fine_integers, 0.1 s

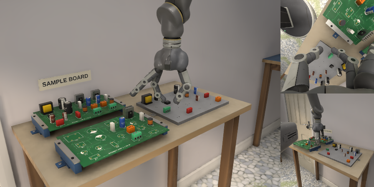R 473 -154 95, 2 0 -100, 100 -7 2, 25, tips 0 -25 176, 30 125 156, 0 23 178, -30 124 157. Base. Camera 395 658 404, 21 -92 -34, -98 -21 -2
47347,-15424,9453,22932,21319,247,2466,0,-2545,17622,3034,12510,15646,0,2250,17801,-3034,12436,15704,0,0,0

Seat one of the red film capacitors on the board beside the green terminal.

43660,-20416,8633,26226,17291,56,2470,0,-2540,17637,3034,12431,15722,0,2312,17822,-3034,12370,15762,-25,0,0
